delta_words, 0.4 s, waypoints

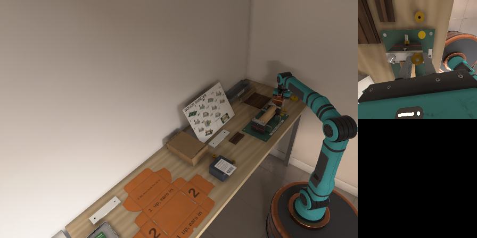R 612 1144 1403, 0 100 0, 84 0 -54, 29. Base. Camera 1269, -8 64 76, 99 13 0

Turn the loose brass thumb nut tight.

R away 1 cw 57 close 6
